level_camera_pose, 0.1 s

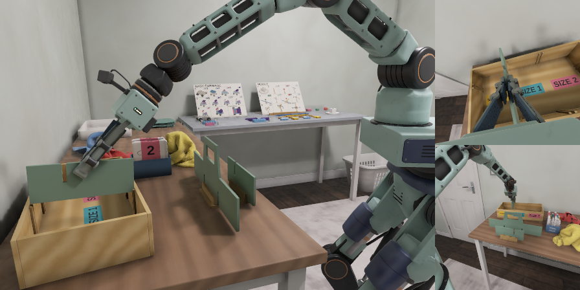R -269 181 575, -63 72 -28, -41 0 91, 5. Base. Camera 328, 0 24 97, 100 2 0
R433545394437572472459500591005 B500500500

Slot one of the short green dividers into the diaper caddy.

R433548393439574473459500591000
